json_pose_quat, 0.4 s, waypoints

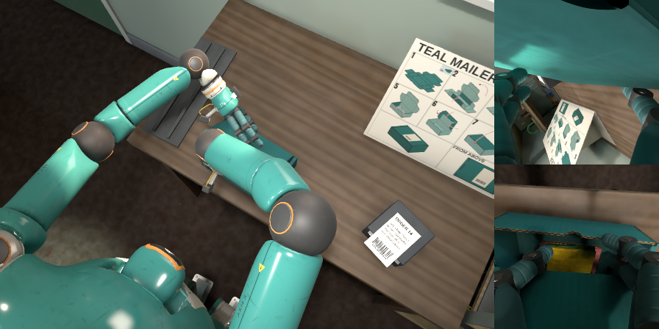R 434 28 96, 8 2 -100, -7 100 1, 55, tips 0 -36 145, 12 36 147, -12 35 146. L 547 20 110, -21 -78 -59, 57 39 -72, 109, tips 0 63 146, 12 -63 146, -12 -63 147. Base. Camera 244 -221 1042, 23 22 -95, 50 -86 -8
{"right": {"position": [0.434, 0.028, 0.096], "rotation": [0.040, -0.035, 0.999, 0.009], "gripper": 0.055, "thumb": [0.000, -0.036, 0.145], "index": [0.012, 0.036, 0.147], "middle": [-0.012, 0.035, 0.146]}, "left": {"position": [0.547, 0.020, 0.110], "rotation": [0.047, 0.314, 0.834, -0.452], "gripper": 0.109, "thumb": [0.000, 0.063, 0.146], "index": [0.012, -0.063, 0.146], "middle": [-0.012, -0.063, 0.147]}, "base": [0.000, 0.000, 0.000]}

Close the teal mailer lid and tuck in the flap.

{"right": {"position": [0.431, 0.028, 0.097], "rotation": [0.042, -0.039, 0.998, 0.008]}, "left": {"position": [0.539, 0.024, 0.106], "rotation": [0.059, 0.368, 0.817, -0.440], "index": [0.012, -0.062, 0.147]}}
